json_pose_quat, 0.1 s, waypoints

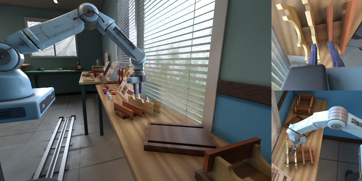R 665 -11 852, 2 -8 -100, -94 -33 0, 28. Camera 376 -738 1025, 33 92 -21, 94 -34 0
{"arm": {"position": [0.665, -0.011, 0.852], "rotation": [0.027, 0.816, -0.577, 0.034], "gripper": 0.028}}

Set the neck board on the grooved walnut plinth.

{"arm": {"position": [0.682, 0.004, 0.829], "rotation": [0.031, 0.798, -0.601, 0.037]}}
